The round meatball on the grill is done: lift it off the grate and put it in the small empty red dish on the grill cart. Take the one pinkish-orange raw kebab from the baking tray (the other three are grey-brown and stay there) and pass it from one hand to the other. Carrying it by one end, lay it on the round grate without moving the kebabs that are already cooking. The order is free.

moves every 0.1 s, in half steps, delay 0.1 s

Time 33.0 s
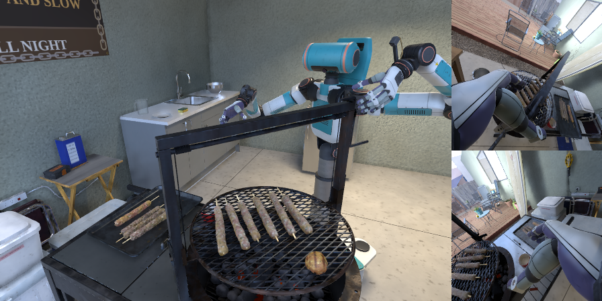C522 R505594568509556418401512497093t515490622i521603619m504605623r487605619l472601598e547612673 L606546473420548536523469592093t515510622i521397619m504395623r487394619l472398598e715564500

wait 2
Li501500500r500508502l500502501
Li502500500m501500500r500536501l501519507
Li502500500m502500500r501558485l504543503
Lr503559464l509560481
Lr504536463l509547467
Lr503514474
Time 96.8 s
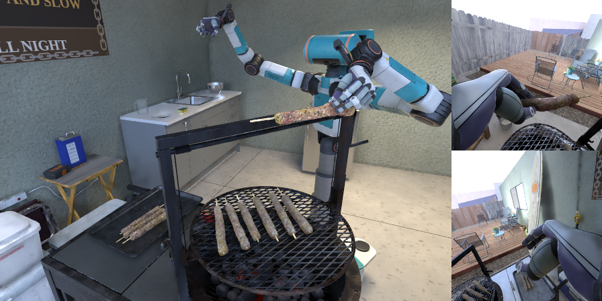C522 R479492606504559419405477478035t515522622i524573623m506573623r491532578l482532570e541537676 L567543418430567476477512597011t514468623i524443622m506441624r492469576l482468568e664558466

L487584445501490497500
L494584446500494496500
L496588447501498493500
L499592452502502495500
L497594462503504497500
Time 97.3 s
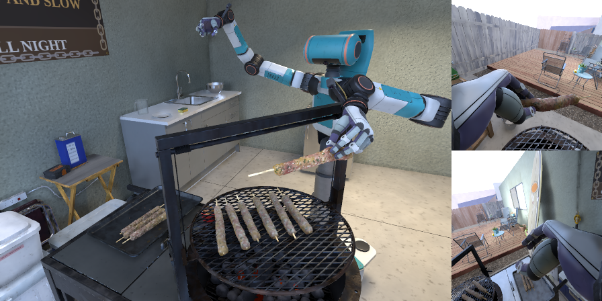C522 R479492607504559419405477479035t515522622i524573623m506573623r491532578l482532570e541537676 L563568402435570472471511595011t514468623i524443622m506441624r492469576l482468568e662560466

L495598474504506500500
L490600482503506503500
L489600490503506507500
L487602495504508509500
L487604499506508508500
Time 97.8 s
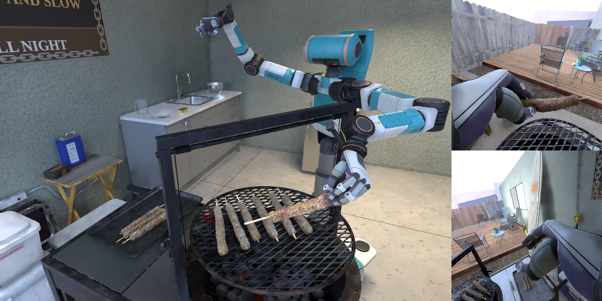C522 R479492606504559419405477479035t515522622i524573623m506573623r491532578l482532570e541537676 L560595395433571478476508597011t514468623i524443622m506441624r492469576l482468568e661563466

L486602502504508509500
L487596501504506509500e476516495
L490590502503506507500e472516497
L492572501502504505500
L497558503502502504500
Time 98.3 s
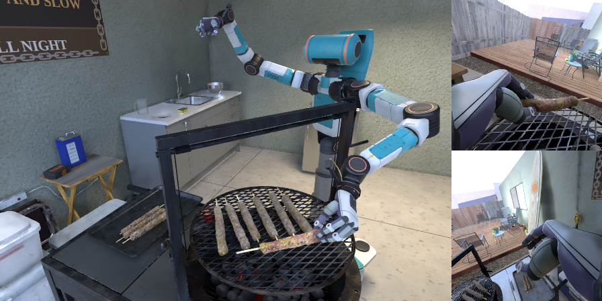C522 R479492606504559419405477478035t515522622i524573623m506573623r491532578l482532570e541537677 L556623395426566486483502598011t514468623i524443622m506441624r492469576l482468568e656567465

L501530502
hold
hold
hold
L500498500
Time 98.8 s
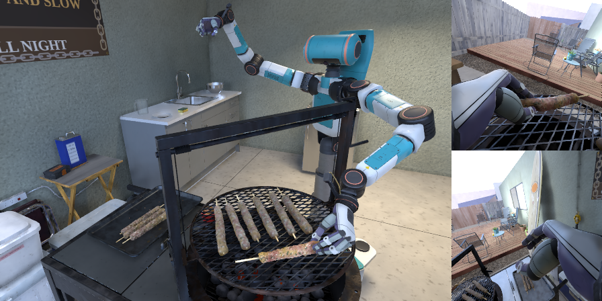C522 R479492606504559419405477478035t515522622i524573623m506573623r491532578l482532570e541537676 L556631396425565487484502599011t514468623i524443622m506441624r492469576l482468568e653570465

L500500500
L500510504505500502500
L501520506511502504500
L501528506513502505500
L501534506511502506500
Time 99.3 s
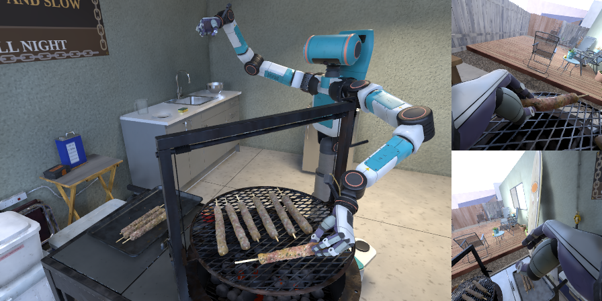C522 R479492606504559419405477479035t515522622i524573623m506573623r491532578l482532570e541537676 L556633396424564490484497599011t514468623i524443622m506441624r492469576l482468568e652571465

L502532505509502505500
L504526505
L503520501503500501500
R500500500 L498518501
R499500498 L500510500t501498499i500497501m500499500r500500501l500499502
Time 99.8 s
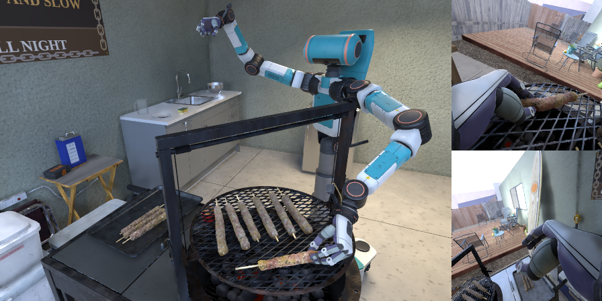C522 R479492607504559419405477479035t515522622i524573623m506573623r491532578l482532570e541537677 L556641398422562495486490598011t514468623i524443622m506441624r492470576l482468568e650574465

Lt501506499i500489502m500491500r500499501
Lt501510499i499484501m500486499r500499502l500499502
L502500499t501510499i499487501m500488499
L500500500i500493499l500500502
L498500501i500498499
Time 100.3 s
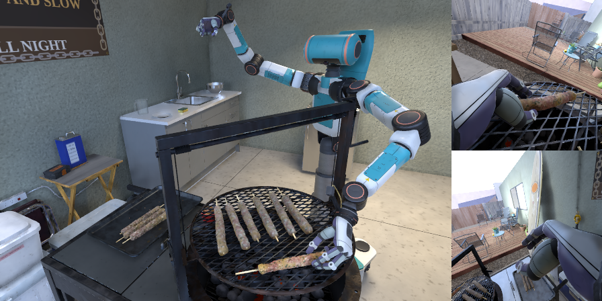C522 R479492606504559419405477478035t515522622i524573623m506573623r491532578l482532570e541537676 L556643398422562495486490598034t515476622i524428624m506428623r492469577l482468569e650574465

Lt500501500i500500499r499500501
hold
Lr499499501
hold
hold
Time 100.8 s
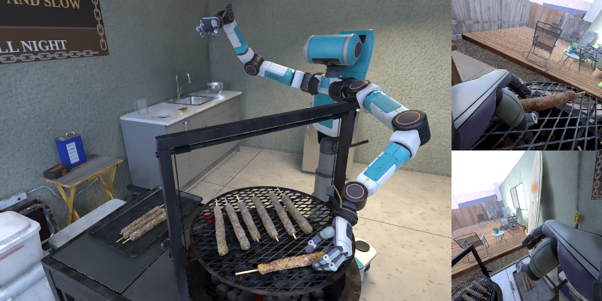C522 R479492606504559419405477478035t515522622i524573623m506573623r491532578l482532570e541537677 L556643398422562495486490598038t515479622i524426623m506426623r491469578l481468571e650574465

L503486501t500502500i500497500m500497500
L505468502502500499500r500500501
L513448505503498497500t500502500
R501498502 L523436512507498495500
L538426518512500493500r500500499
